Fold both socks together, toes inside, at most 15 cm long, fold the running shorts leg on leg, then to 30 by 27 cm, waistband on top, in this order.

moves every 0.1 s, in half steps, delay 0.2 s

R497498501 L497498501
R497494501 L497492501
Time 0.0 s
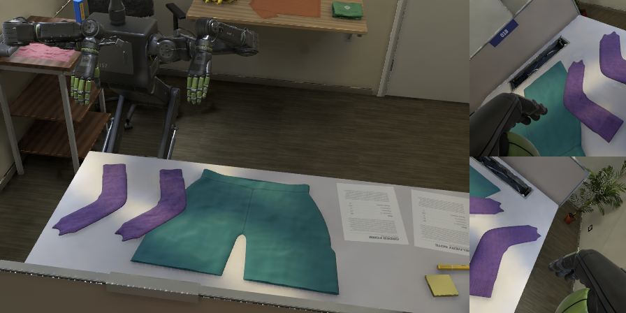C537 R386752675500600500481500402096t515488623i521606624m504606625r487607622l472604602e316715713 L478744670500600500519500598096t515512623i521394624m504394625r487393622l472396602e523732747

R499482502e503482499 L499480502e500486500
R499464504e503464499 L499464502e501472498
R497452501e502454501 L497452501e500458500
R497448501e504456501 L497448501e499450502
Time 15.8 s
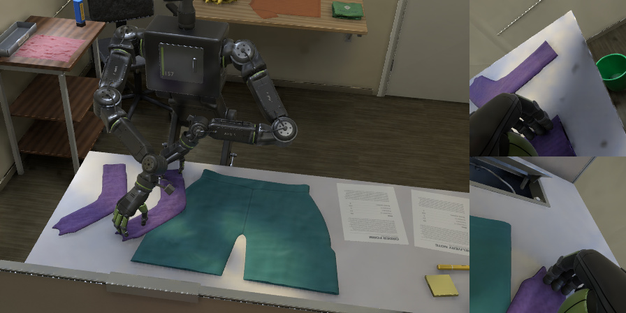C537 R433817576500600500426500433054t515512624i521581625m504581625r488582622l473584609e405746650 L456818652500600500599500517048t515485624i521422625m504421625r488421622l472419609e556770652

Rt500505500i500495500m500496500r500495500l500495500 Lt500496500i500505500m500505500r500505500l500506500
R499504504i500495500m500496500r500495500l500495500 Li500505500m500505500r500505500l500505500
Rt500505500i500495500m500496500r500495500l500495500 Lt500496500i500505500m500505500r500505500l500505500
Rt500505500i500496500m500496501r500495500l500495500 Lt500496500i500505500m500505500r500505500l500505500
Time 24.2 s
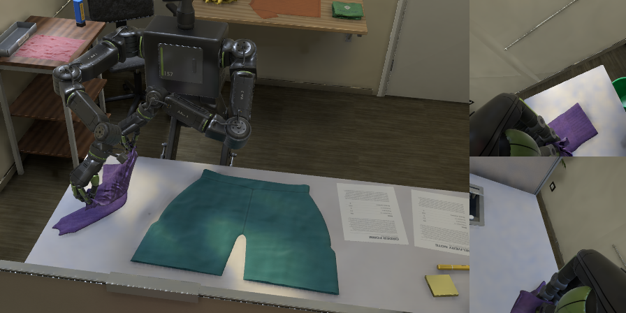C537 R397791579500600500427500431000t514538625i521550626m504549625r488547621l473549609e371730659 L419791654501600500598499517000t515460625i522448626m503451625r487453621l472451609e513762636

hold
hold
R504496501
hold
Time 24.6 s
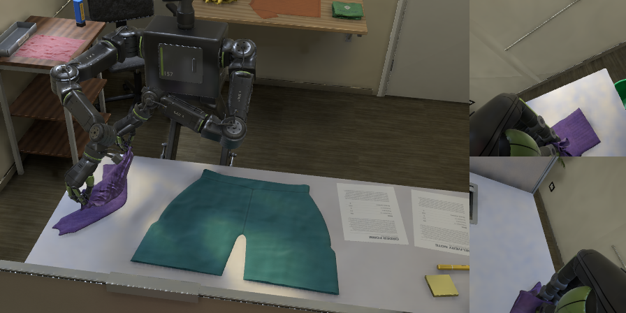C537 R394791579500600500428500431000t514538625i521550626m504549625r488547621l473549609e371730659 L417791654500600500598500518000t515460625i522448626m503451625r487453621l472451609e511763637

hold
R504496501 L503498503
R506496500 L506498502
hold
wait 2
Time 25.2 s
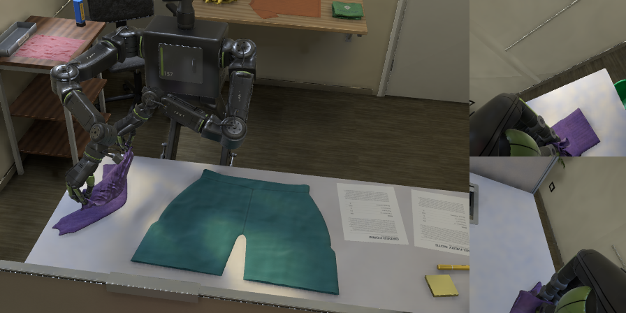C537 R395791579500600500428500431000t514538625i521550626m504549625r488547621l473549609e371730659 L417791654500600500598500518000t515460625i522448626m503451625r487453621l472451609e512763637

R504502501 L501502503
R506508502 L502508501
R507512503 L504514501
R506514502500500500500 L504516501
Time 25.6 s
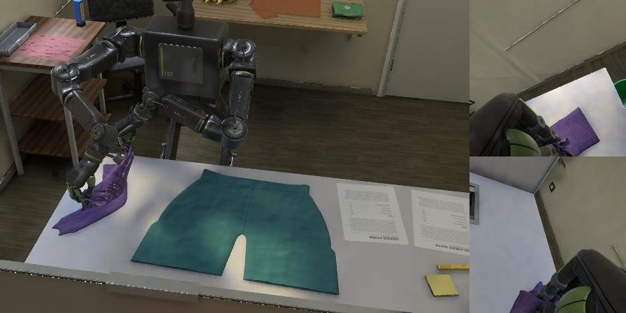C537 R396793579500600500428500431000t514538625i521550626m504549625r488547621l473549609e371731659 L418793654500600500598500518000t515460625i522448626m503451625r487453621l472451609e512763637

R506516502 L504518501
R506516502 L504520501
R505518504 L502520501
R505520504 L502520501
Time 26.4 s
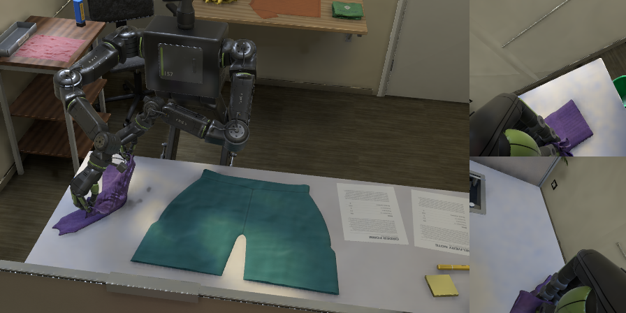C537 R397802580500600500428500431000t514538625i521550626m504549625r488547621l473549609e373735659 L418803654500600500598500518000t515460625i522448626m503451625r487453621l472451609e514768640

R493520508 L486522503
R488520508 L481520505
R486520507 L479518504
R484520508 L481518505
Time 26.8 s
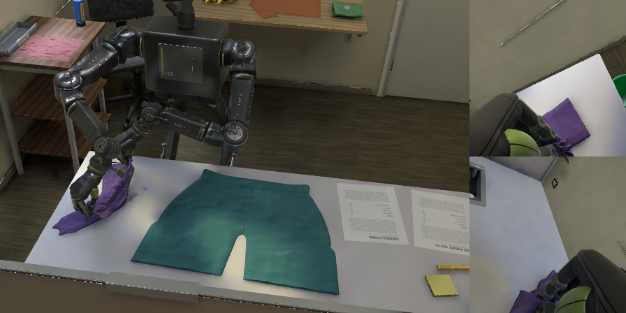C537 R395807581500600500428500431000t514538625i521550626m504549625r488547621l473549609e372737660 L415807655500600500598500518000t515460625i522448626m503451625r487453621l472451609e512770641

R484516508 L481516505
R484514508 L481514505
R484512508e489514511 L481512505
R484510508 L481510505
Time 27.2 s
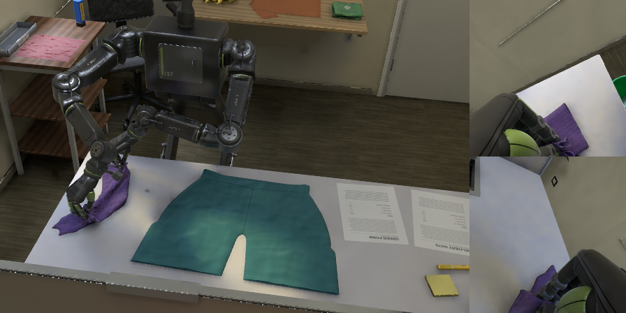C537 R391811582500600500428500431000t514538625i521550626m504549625r488547621l473549609e370739661 L410811655500600500598500518000t515460625i522448626m503451625r487453621l472451609e508772643

R484510508 L481508505
R486508507 L483508506
R489508506 L488510504
R491508505 L490508503
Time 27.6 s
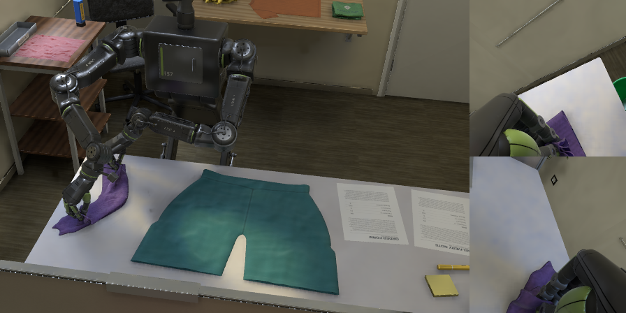C537 R387814584500600500428500431000t514538625i521550626m504549625r488547621l473549609e367741663 L405814656500600500598500518000t515460625i522448626m503451625r487453621l472451609e504773645

R494508504 L492508503
R496508505 L495508502
L499504502
hold
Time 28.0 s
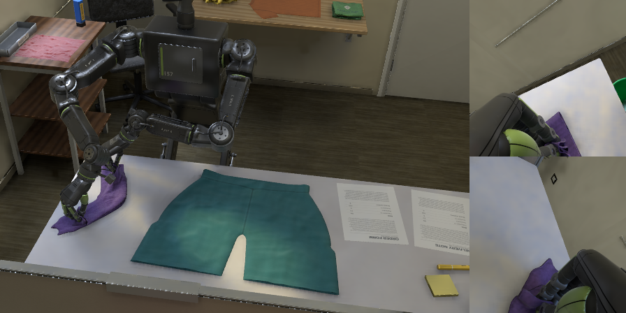C537 R386816585500600500428500431000t514538625i521550626m504549625r488547621l473549609e366742664 L403816657500600500598500518000t515460625i522448626m503451625r487453621l472451609e502773646

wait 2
L501498503
R500500504 L500500504
R498500506 L500500506
R498500506 L500500506
R500500506 L501498507e497494497
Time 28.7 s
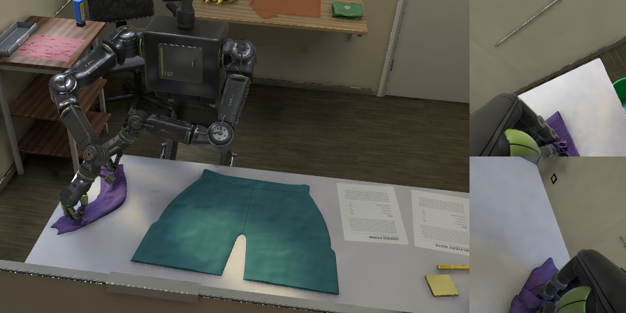C537 R385816585500600500428500431000t514538625i521550626m504549625r488547621l473549609e366742665 L403817657500600500598500518000t515460625i522448626m503451625r487453621l472451609e502774646

L501498507
hold
R501500503 L501500503
hold
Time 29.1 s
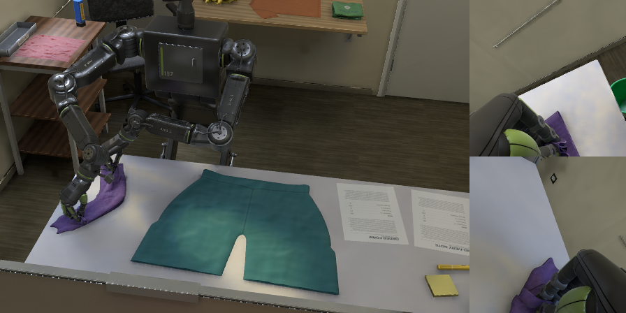C537 R385816586500600500428500431000t514538625i521550626m504549625r488547621l473549609e366742665 L403817658500600500598500518000t515460625i522448626m503451625r487453621l472451609e501773646

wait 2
R498500499t508549468i496471483r500501500 Lt508452468i495531482
R496500499t505535482i498484492m501496497r499509502l497508502 Lt505466481i497519490m502504496r499492502l498493501
R498498499t501501498i500509500m500517501r499522502l497518502 Lt501499497i499493500m500486500r499481502l498481502
R497498497t501477500i500530501m500529501r500532501l500530500 Lt500524500i499479500m500475500r500472501l499474501
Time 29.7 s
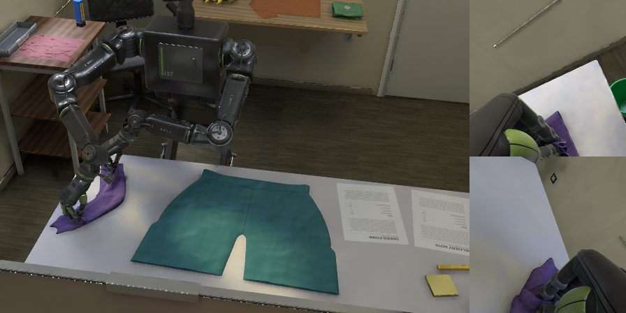C537 R384816585500600500428500431000t514539624i521552626m504551625r487553623l471554611e366742665 L403817658500600500598500518000t515459624i522446626m504449625r487448622l471447610e501773646

R497500497t501470500i500528499m500524500r501521499 Lt500529501i499475499m501478500r500481499l502477499
R499500497t501469499i499527497m501522498r501510498 Lt500525501i499480498m501483500r501490498
R497500497t501480498i499517497m501515498r500505499l501506499 Lt500509500i500492499m500492500r501494499l502494499
R497498497t500487498i500511498m500512499 Lm500497500
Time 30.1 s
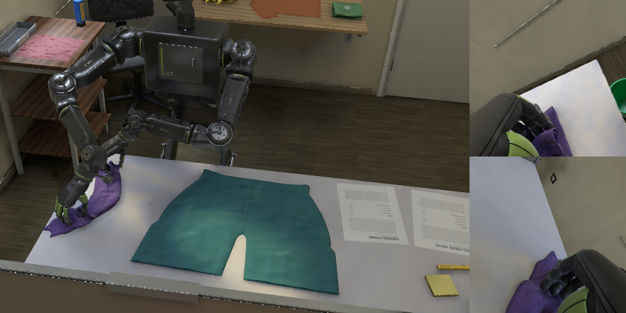C537 R383817585500600500428500431057t515510624i521583624m504582624r487578622l472581610e366742665 L403817658500600500598500518049t515486624i521421625m504423625r487425622l472421610e501773646

R499498497t500497500i500500501m500505500r500499500l501499499 Lt500499500
R499496497t500521500i500486501m500493501
R499496497t502542495i500476500m500486500
R499496497t504553484i500471495m500482498
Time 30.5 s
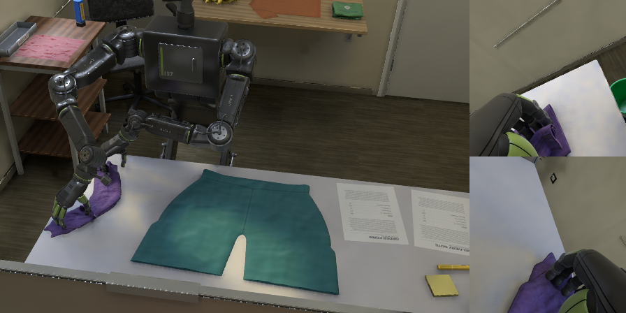C537 R382817584500600500428500431052t515515624i520580624m504584624r487579622l473581609e366742665 L403817658500600500598500518049t515485624i521421625m504421625r488421622l473419610e501773646

R497498497t504536486i500478495m500484497r500494500l500494500
R497498497t501512495i500487497m500487498r500488500l500488500
R499498497t500499502i500491499m500493500r500488500l500488500
R499498497t499494504i500494500m500498502r500490500l500491500
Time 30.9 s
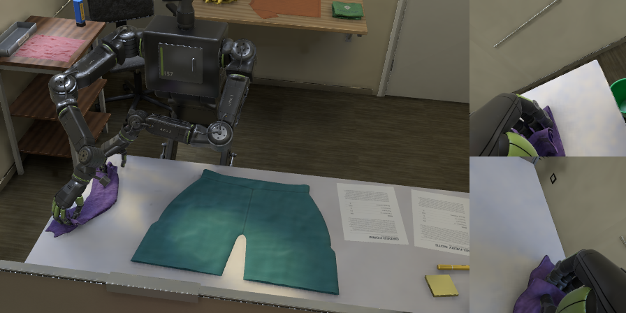C537 R381817583500600500428500431000t517549616i521563623m504566622r487572622l473574609e366742664 L403817658500600500598500518049t515485624i521421625m504421625r488421622l473419610e501773646

R498498499t499490505i500497500r500493500l500493500
R498498499t499490505i500499501r500495500l500495500
R497498497t499492503i500501501m500500501r500496499l500496500
R497498497t499494502
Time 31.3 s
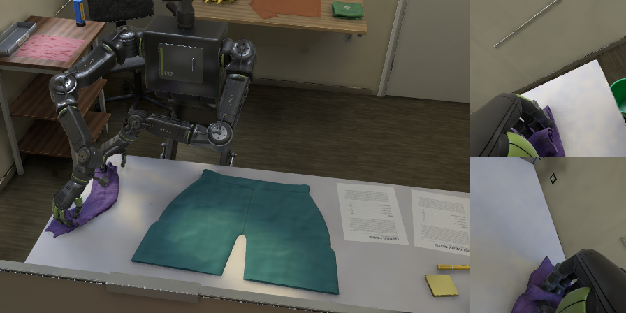C537 R381817582500600500428500431007t516540621i521559624m504564624r487561622l472563609e367742664 L403817658500600500598500518049t515485624i521421625m504421625r488421622l473419610e501773646

R498498499m500499501r500498500l500498500
R498498499t499496502i500502501m500500501
R498498499
Rr500499500l500499500
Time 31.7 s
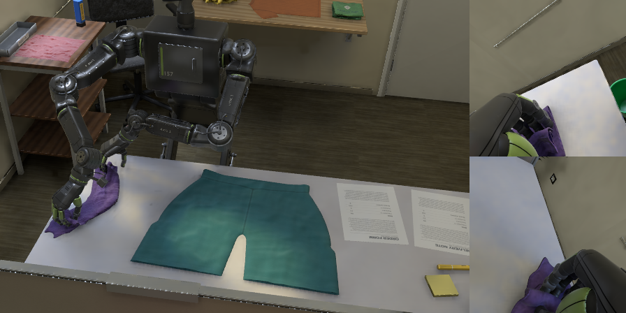C537 R380817581500600500428500431013t516534623i521560625m504563625r487559622l472560609e367742664 L403817658500600500598500518049t515485624i521421625m504421625r488421622l473419610e501773646

Ri500499500m500499500r500498500l500498500
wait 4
R501498503
L502496501
R502496501 L502492501
R502494501 L502490501e496484488
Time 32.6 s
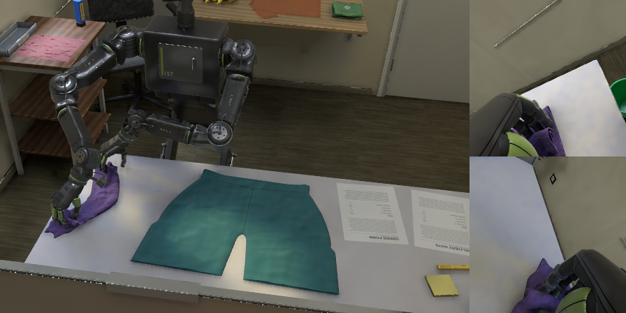C537 R380816581500600500428500431012t515534624i521559625m504562625r487557622l472558609e367742664 L403817658500600500598500518049t515485624i521421625m504421625r488421622l473419610e501773646

R502490501r500499500 L501488503e496478483
R501488503 L502486501e497480486
R501486503 L502484501e497486490
R504486501m500499500 L502484501
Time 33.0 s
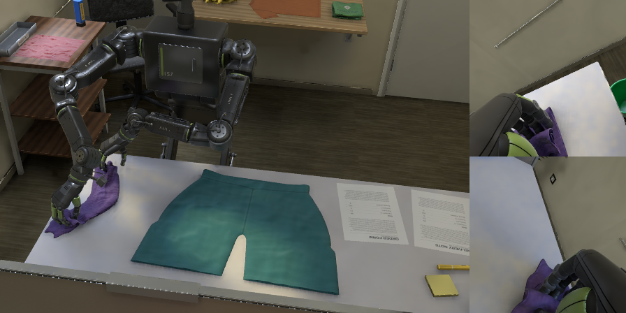C537 R379815581500600500428500431013t515533624i521560625m504562625r487556622l472558609e366742664 L402814658500600500598500518049t515485624i521421625m504421625r488421622l473419610e501770643

R504486501 L503482503
R502484501l500499500 L503478503
R502482501 L504474501
R502480501 L504470500
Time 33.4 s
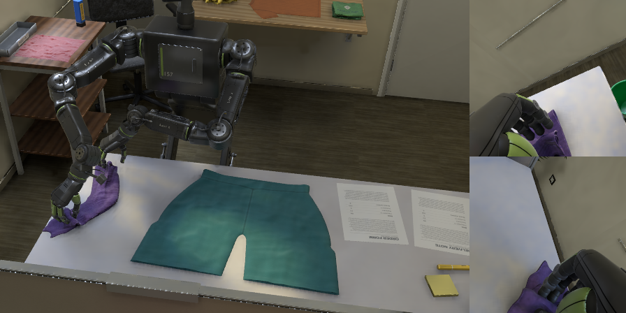C537 R380812581500600500428500431013t515533624i521560625m504562625r487556622l472558609e366741664 L403810658500600500598500518049t515485624i521421625m504421625r488421622l473419610e500768642

R501478503 L504466500e496470483
R501476503t500489500i500513500m500511500r500512500l499515500 L504466501e496458477
R502478501t500480500i500522500m500518500r500526500l500524501 L506468500e497464481
R502480501m500517500 L506470500
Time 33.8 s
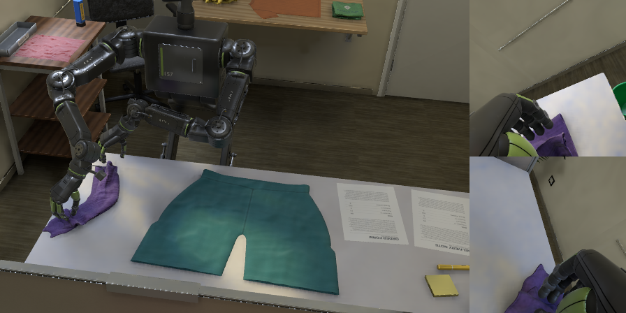C537 R380808581500600500428500431019t515530624i521563625m504564625r487559622l472561609e365738665 L403804658500600500598500518049t515485624i521421625m504421625r488421622l473419610e500762639

R502480501r500512499l501512499 L506472502
R502484501r500504499 L504476501
R503490503 L504486501
Rr500501500
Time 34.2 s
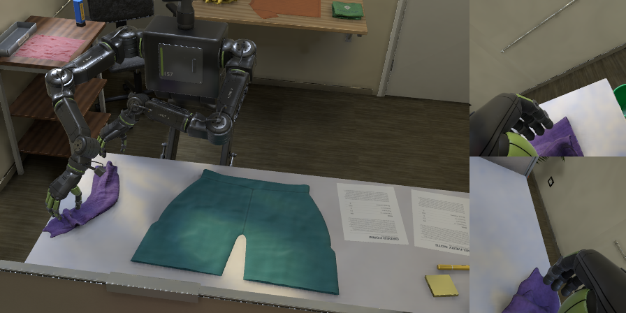C537 R380805581500600500428500431053t515513624i521581625m504581625r487581621l472583609e364737665 L404799658500600500598500518049t515485624i521421625m504421625r488421622l473419610e500758637

L502498501
R502498501
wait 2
R501500503 L516492498
R501502503 L530486495
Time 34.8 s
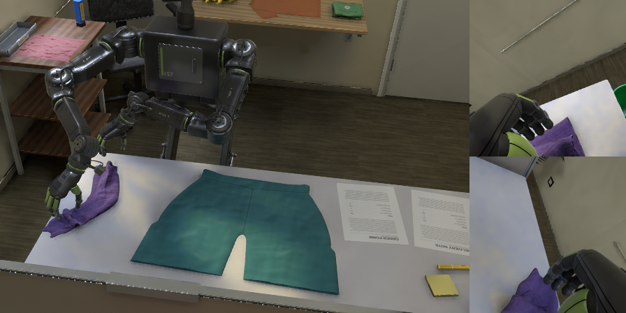C537 R380805581500600500428500431054t515512624i521581625m504581625r487582621l472584609e364737665 L404798658500600500598500518049t515485624i521421625m504421625r488421622l473419610e500758637

R501502503501500498500 L542480491
R499504504 L549478490500498500500
R499506504 L555476488
R499506504 L559476487500498500500
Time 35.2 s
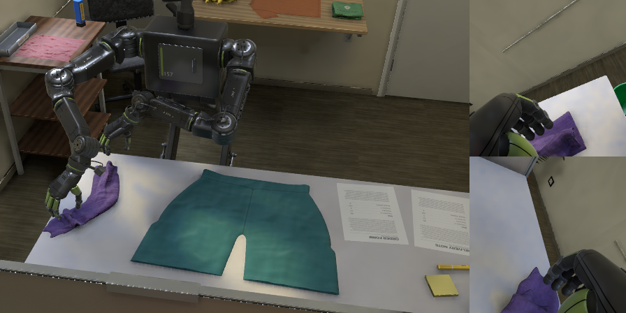C537 R379806581501600500428501431054t515512624i521581625m504581625r487582621l472584609e364737665 L412795656500600500598500519049t515485624i521421625m504421625r488421622l473419610e508757634

R499506504502500501500 L564476485500496500500
R497506503503500499500 L570478483
R499508504 L574480482500496500500
R499508504 L577484481500494500500
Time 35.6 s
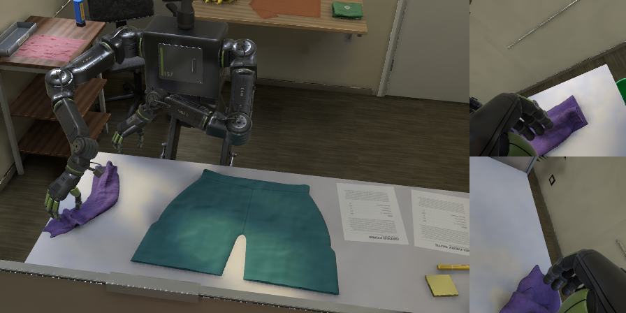C537 R379808582501600502428502431054t515512624i521581625m504581625r487582621l472584609e364738665 L424791653500600500598500521049t515485624i521421625m504421625r488421622l473419610e521755633

R499508504 L579488480501494498500e582482505
R499510502 L580490478501494498500
R499510502 L581492476500494500500
R501510503 L581494476500494500500
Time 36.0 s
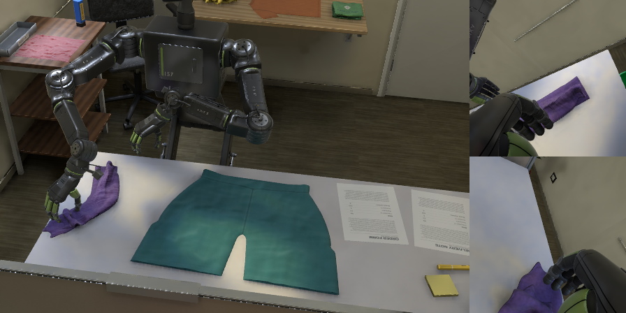C537 R378810582501600502428502431054t515512624i521581625m504581625r487582621l472584609e364739666 L443787647500600500597500526049t515485624i521421625m504421625r488421622l473419610e540752634

R499508502 L581492476500494500500
R499508502 L578494478501492498500
R500508500 L576494477500492500500
R500510500 L572496477500492500500
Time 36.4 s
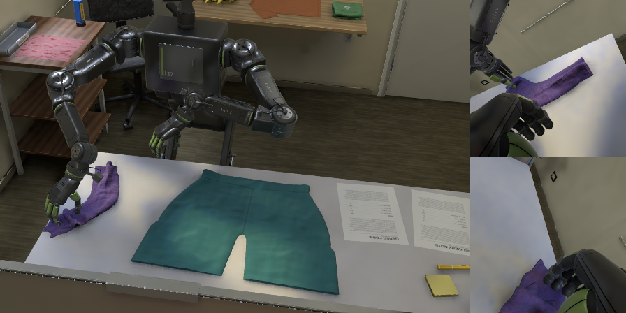C537 R378813582501600502428502431054t515512624i521581625m504581625r487582621l472584609e364740665 L460786641500600500595500531049t515485624i521421625m504421625r488421622l473419610e559749641

R499508502 L567496478500492500500
R499508502 L562496480501492498500
R499506502 L557496482501492498500
R500506500 L552498484500492500500
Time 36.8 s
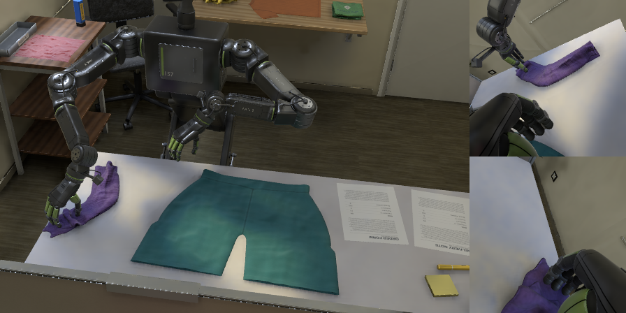C537 R378815582501600502428502431054t515512624i521581625m504581625r487582621l472584609e365742665 L474786637500600500593500536049t515485624i521421625m504421625r488421622l473419610e574744651

R498504499 L544498488500494500500
R499502502 L534498490500496500500
L518498492
R499500502m499500500 L505498498500498500500
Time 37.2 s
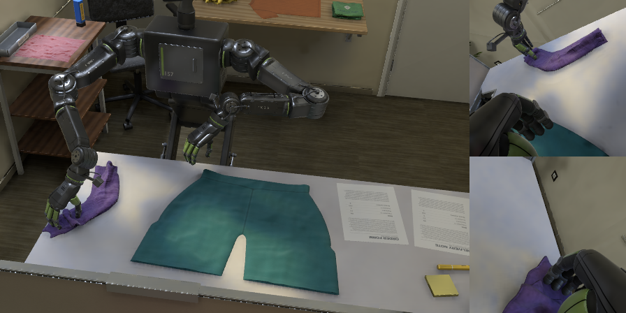C537 R378817582501600502428502431054t515512624i521581625m504581625r487582621l472584609e366742665 L485786633500600500591500541049t515485624i521421625m504421625r488421622l473419610e582741658

hold
hold
R499500502i500500501
Rm500501501
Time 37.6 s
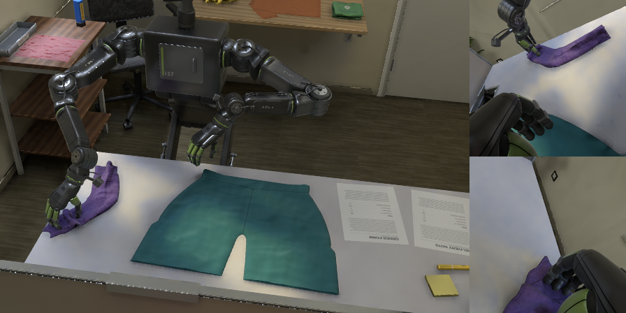C537 R378817582501600502428502431054t515512624i521581625m504581625r487582621l472584609e366742665 L486786632500600500591500541049t515485624i521421625m504421625r488421622l473419610e582741659

Rt500500501 L497498503
hold
Ri501500500
L497500501
hold
L499498502
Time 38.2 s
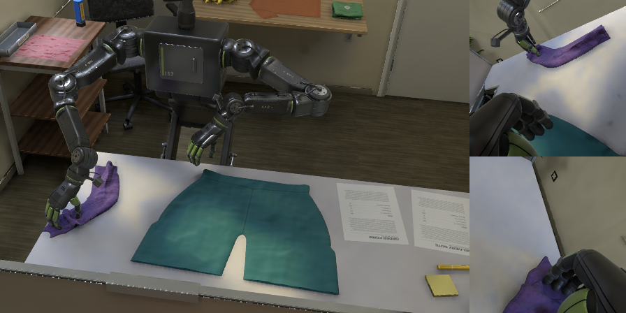C537 R378817582501600502428502431054t515512625i521581626m504581626r487582621l472584609e366742665 L486786632500600500591500541049t515485624i521421625m504421625r488421622l473419610e582741658

Rt500503500i500495500m500495500r500495500l500494500
R502502505
R503502508t500504500i500495500m500494500r500495500l500494500
R505500509t500504500i500494500m500494500r500495500l500494500
R506500507t500505500i500494500m500495500r500495500l500494500
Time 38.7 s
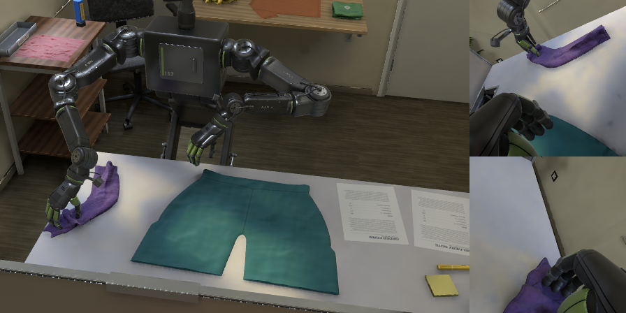C537 R378817582501600502428502431048t515514625i521577626m504577626r487577621l472578609e365742665 L486786632500600500591500541049t515485624i521421625m504421625r488421622l473419610e582741658

R504502506t500505500i500494500m500494500r500495500l500494500
R503500508t500506500i500493500m500494500r500495500l500495500
R503500508t501507500i500493500m500494500r500495500l500495500
R504502506t500507500i500493500m500494500r500495500l501495500
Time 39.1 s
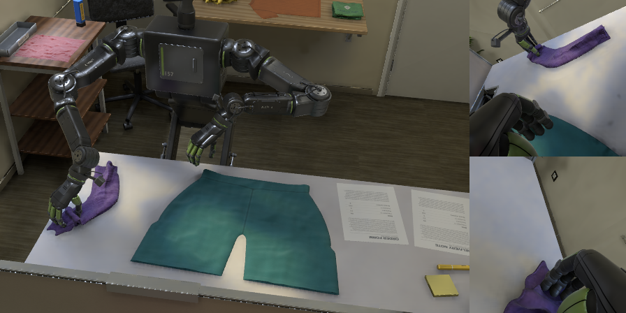C537 R379817583501600502428502431033t515520625i521568626m504569626r487570621l472570609e365742665 L486786632500600500591500541049t515485624i521421625m504421625r488421622l473419610e582741658

R504502506t500507500i500493500m500494500r500495500l501495500
R503500508t500508499i500493499m500494499r500495500l500495500
R501502507t501508499i500493499m500494499r500495500l500495500
R502502505t501507499i500494500m500495500r500495500l500495500
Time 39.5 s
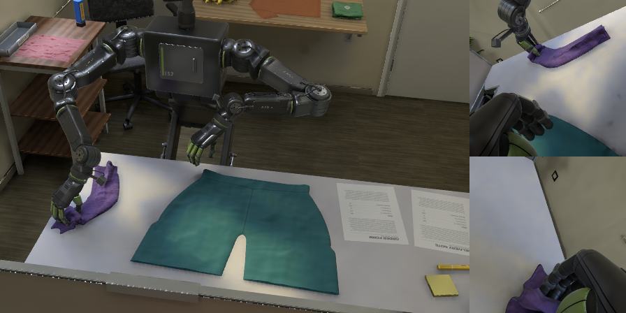C537 R380816584502600502428502431017t514528625i521559626m504561625r487564621l473563609e365742666 L486786632500600500591500541049t515485624i521421625m504421625r488421622l473419610e582741658

R504500506t500506500i500495500m500496500r500495500l500495500
R503500508t500505500i500494500m500495500r500495500l500495500
R503500508t500506500i500494499m500495500r500495500l500495500
R504502506t500507500i500492498m500495500r500495500l500495500
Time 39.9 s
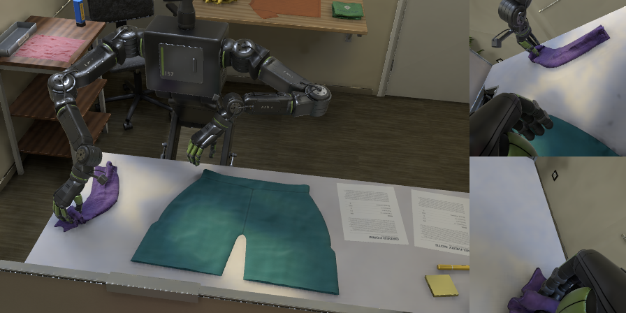C537 R381816585501600502428502431007t515533625i521554626m504556625r487558622l472558609e364742666 L486786632500600500591500541049t515485624i521421625m504421625r488421622l473419610e582741658

R506502507t500504499m500494499r500495500l500495500
R505502509t500503499i499496499m500493499r500495500l500495500
R505502509t501516495i498491497m501496498r500494500
Rt504536485i497482492m501492495
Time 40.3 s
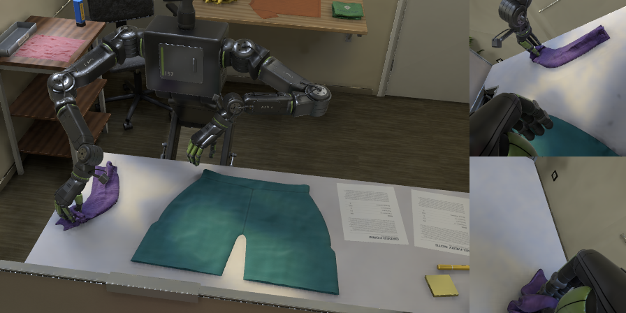C537 R382816586502600502428502431003t515533626i522552626m503552626r487552622l472551609e364742666 L486786632500600500591500541049t515485624i521421625m504421625r488421622l473419610e582741658

Rt507550472i496473486m502488492
Rt509552466i496470483m501486491
hold
Rt510550467i495470483m503485491
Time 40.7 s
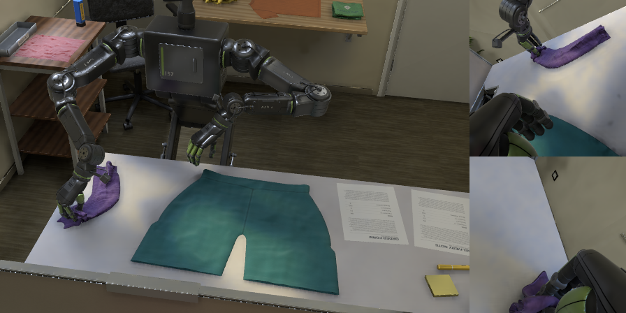C537 R382816586501600502428502431000t513538625i522551626m502552626r487548622l472549609e364742666 L486786632500600500591500541049t515485624i521421625m504421625r488421622l473419610e582741658

Rm500483491
hold
hold
hold
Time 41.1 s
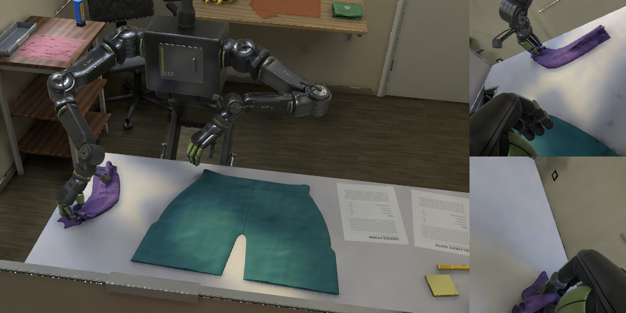C537 R382816586501600502428502431000t513539624i522552626m504553626r487548622l472549609e364742666 L486786632500600500591500541049t515485624i521421625m504421625r488421622l473419610e582741658

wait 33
R502494505
R504488506500498500500
R504482506500496500500
R505478509500496500500
R507476509500496500500
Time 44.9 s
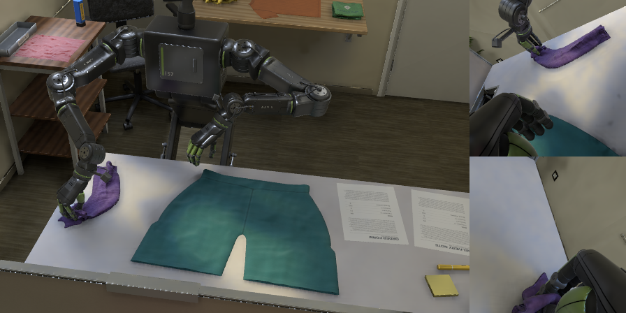C537 R383815587501600502429502430000t513539624i522552626m503553626r487548622l472549609e363741667 L486786632500600500591500541049t515485624i521421625m504421625r488421622l473419610e582741658

R507474509498494499500
R509474510498492499500
R508474512499492502500
R509476515499490502500
